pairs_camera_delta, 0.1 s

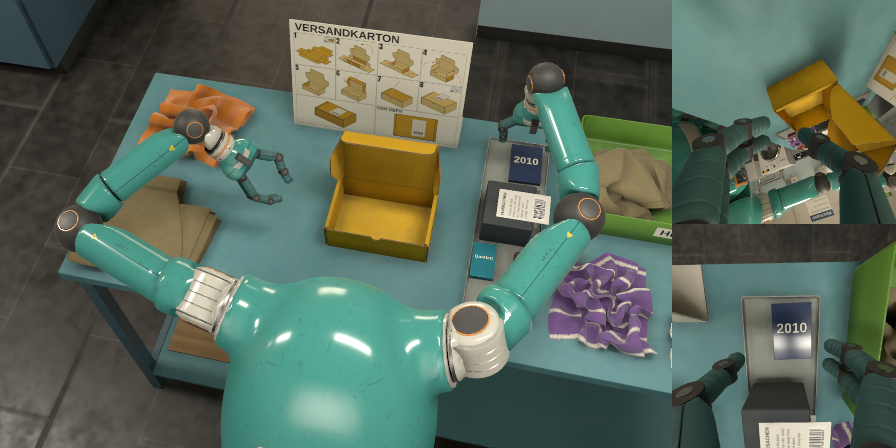R 437 -192 1722, 7 41 91, 98 14 -14, 86, tips 0 -52 146, 12 51 146, -12 51 146. L -122 -80 1625, 72 50 48, 52 -85 9, 29, tips 0 24 145, 12 -23 146, -12 -23 146. Base. Camera 2287, -5 -54 -84

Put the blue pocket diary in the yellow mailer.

R: position x=+2 y=+4 z=+6 rotation rx=-0.8 ry=-0.1 rz=+0.1 grip=+1 thumb thumb_x=+0 thumb_y=+0 thumb_z=+0 index index_x=+0 index_y=+0 index_z=+0 middle middle_x=+0 middle_y=+1 middle_z=+0 | L: position x=+0 y=+0 z=+0 grip=-1 thumb thumb_x=+0 thumb_y=+0 thumb_z=+0 index index_x=+0 index_y=+1 index_z=+0 middle middle_x=+0 middle_y=+1 middle_z=+0 | base forward=+0 left=+0 turn_left=+0.0
